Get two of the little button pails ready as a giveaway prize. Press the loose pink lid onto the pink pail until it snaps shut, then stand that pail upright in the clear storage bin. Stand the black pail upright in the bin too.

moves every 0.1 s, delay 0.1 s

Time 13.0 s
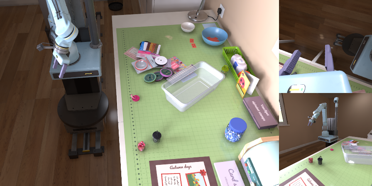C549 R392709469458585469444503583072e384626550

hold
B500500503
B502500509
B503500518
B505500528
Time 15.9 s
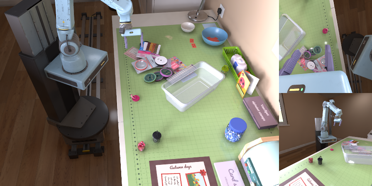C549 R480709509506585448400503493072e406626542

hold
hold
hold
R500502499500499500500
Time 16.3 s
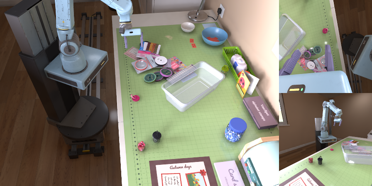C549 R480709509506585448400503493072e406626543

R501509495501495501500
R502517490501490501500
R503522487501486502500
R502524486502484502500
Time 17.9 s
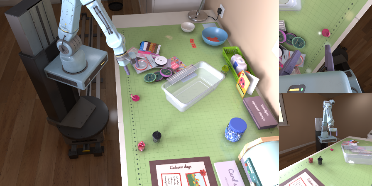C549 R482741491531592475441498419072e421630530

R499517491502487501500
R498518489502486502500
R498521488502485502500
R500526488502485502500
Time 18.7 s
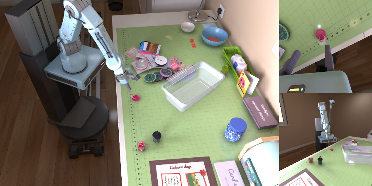C549 R483763482534594492477500403072e428642500

R507522497
R504512499e517508504
Re509502505
hold
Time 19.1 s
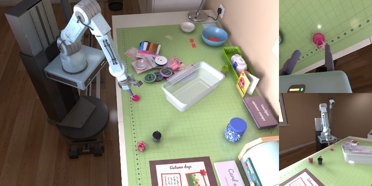C549 R485771481534594492477500403072e438648497

hold
R500502500500500500490
R502511500
R504520499
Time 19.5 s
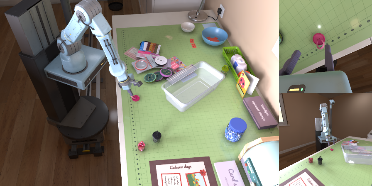C549 R485773481534594492477500403064e441649498

R505524499e530517506
R504523500e530518509
R504519501
R504514500
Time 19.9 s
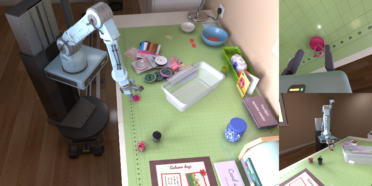C549 R487783481534594492477500403062e452657500

R504511499e514510505
R504510500
hold
hold
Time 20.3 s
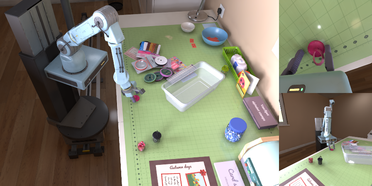C549 R489786481534594492477500403062e457660502

R500501500500500500460
R500501500500500500460
R500501500500500500460
R500501500500500500460
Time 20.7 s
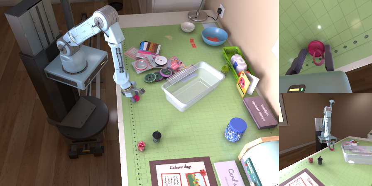C549 R489786481534594492477500403047e457660502

R500501500500500500490
R500501500500500501490
R500499499500500501490
R500490498500502500500
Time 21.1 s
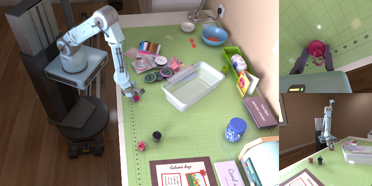C549 R489786481533594492477500403046e457660501

R500480495500505499500
R500474483500509500500
R501472468500512500500
R502475458500515500500
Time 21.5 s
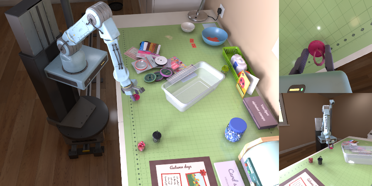C549 R489776473532594488465500407046e445653497

R502480453500516500500
R502484450500517500500
R501487451500517500500e483506479
R502489452500518500500e491507484
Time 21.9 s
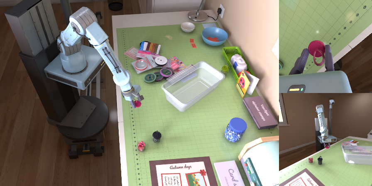C549 R490768452528594480442500419046e433654484

R502491453500517500500
R501493450499517499500
R501495449499518499500
R501496449499517500500
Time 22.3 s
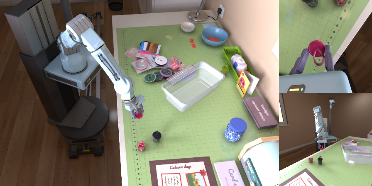C549 R490765433523594474424500434046e431658478

R501497452500515500500
R501499457500512500500
R501500464499509500500
R501500472499507500500
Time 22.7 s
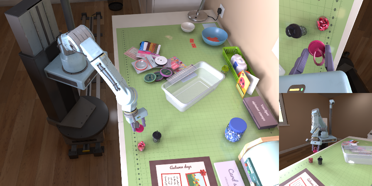C549 R491765413517594470412500452046e432666471

R501500481500504500500
R500500490500502500500
hold
hold
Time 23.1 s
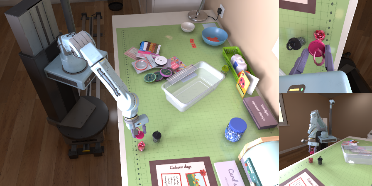C549 R491765406515594469410500457046e433671467

hold
R503504494
R505508488
R505510487
R503510489
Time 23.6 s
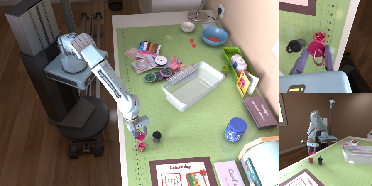C549 R492766404515594469410500457046e433674466

R502510493
R501510496
R501509498
R501509499
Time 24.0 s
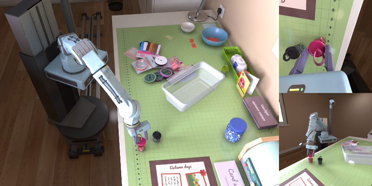C549 R493771400515594469410500457046e435680463

hold
hold
hold
hold
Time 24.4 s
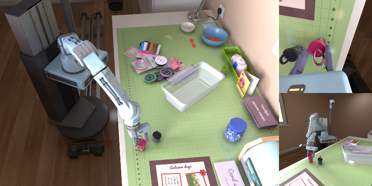C549 R493773400515594469410500457046e435681463

R499502500
R499504500
R499505500
R500504500
R500505500
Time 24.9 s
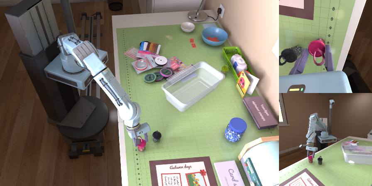C549 R493774400515594469410500457046e435681462

R500507500
R499508500
R499510500
R500512500
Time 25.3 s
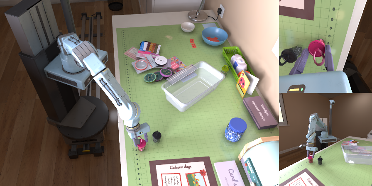C549 R493774400516593468410501457046e435681462

R499513500
R499515500
R498516501
R499514500
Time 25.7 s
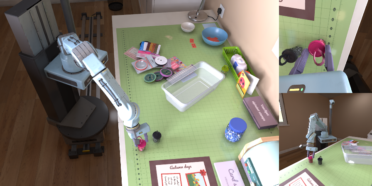C549 R493775400518593468410502457046e435682462

hold
hold
R499507501
R499499501
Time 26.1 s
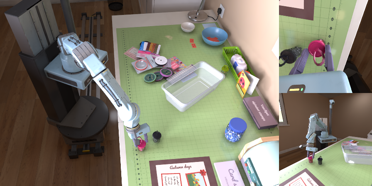C549 R493775400517593468410501457046e435682462

R499490500500499502500
R501479500
R504467504500499500500
R507459508
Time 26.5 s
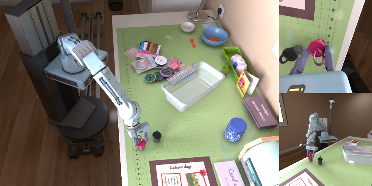C549 R493769400515594468410500456046e434677464

R511454514500498500500
R516454519500497500500
R522458525
R526465529501498500500
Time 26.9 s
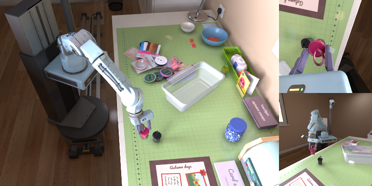C549 R499749407516594469412500453046e434667472

R530474534501497500500
R532483537500497500500
R534489539
R534494540500498500500
